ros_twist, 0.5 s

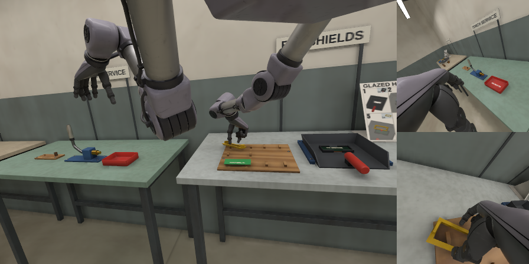R 584 -325 34, 5 20 -98, 4 -98 -20, 31, tips 15 15 124, 23 78 125, 5 44 74, -11 40 66, -27 38 59. L 574 244 332, 23 -8 -97, -87 -46 -17, 96, tips 15 12 123, 26 -105 124, 5 -106 125, -16 -106 122, -40 -102 103. Base. Camera -197 295 371, 85 -45 -26, -49 -87 -10

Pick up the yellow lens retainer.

right_twist: {linear: {x: 0.001, y: 0.002, z: -0.018}, angular: {x: 0.01, y: 0.02, z: 0.00}}
right_gripper: {position: 0.031}
right_thumb: {thumb_x: 0.000, thumb_y: 0.000, thumb_z: 0.000}
right_index: {index_x: 0.000, index_y: 0.000, index_z: 0.000}
right_middle: {middle_x: 0.000, middle_y: 0.000, middle_z: 0.000}
right_ring: {ring_x: 0.000, ring_y: 0.000, ring_z: 0.000}
right_little: {little_x: 0.000, little_y: 0.000, little_z: 0.000}
left_twist: {linear: {x: 0.000, y: 0.000, z: 0.000}, angular: {x: 0.00, y: 0.00, z: 0.00}}
left_gripper: {position: 0.096}
left_thumb: {thumb_x: 0.000, thumb_y: 0.000, thumb_z: 0.000}
left_index: {index_x: 0.000, index_y: 0.000, index_z: 0.000}
left_middle: {middle_x: 0.000, middle_y: 0.000, middle_z: 0.000}
left_ring: {ring_x: 0.000, ring_y: 0.000, ring_z: 0.000}
left_little: {little_x: 0.000, little_y: 0.000, little_z: 0.000}
cmd_vel: {linear: {x: 0.000, y: 0.000}, angular: {z: 0.000}}
